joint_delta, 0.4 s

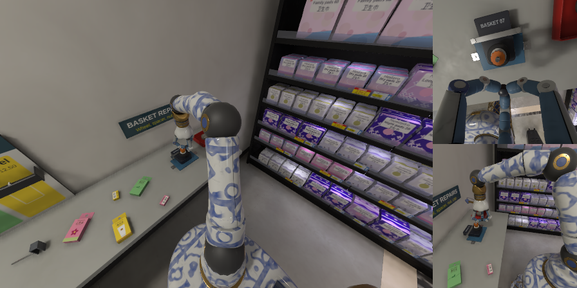R joints 48 29 34 87 -17 69 120, 508 -198 127, 0 0 -100, -66 -75 0, 11, tips 0 -16 132, 10 6 132, -11 7 132. Torso joints 479. Base. Camera 0 91 651, 53 -53 -66, -71 -71 0

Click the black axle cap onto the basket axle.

R441569480399476531521489t500504497i495497497m506497496 B500500500
